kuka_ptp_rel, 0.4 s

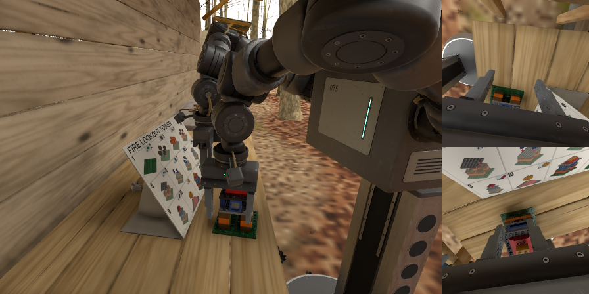R joints 115 10 -111 102 -69 21 23, 498 -80 948, 0 0 -100, -37 -93 0, 41. L joints 114 18 -114 112 -67 15 71, 478 132 924, 0 0 -100, 93 -37 0, 73. Torso joints 661. Base. Camera 583 561 1237, -18 -92 -34, -98 19 1

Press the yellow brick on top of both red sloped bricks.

R: PTP_REL {A1 -0.68, A2 0.18, A3 -1.61, A4 -4.44, A5 -0.02, A6 0.79, A7 -4.70}
L: PTP_REL {A1 0.00, A2 -0.03, A3 -0.01, A4 -0.08, A5 0.00, A6 0.05, A7 -0.05}
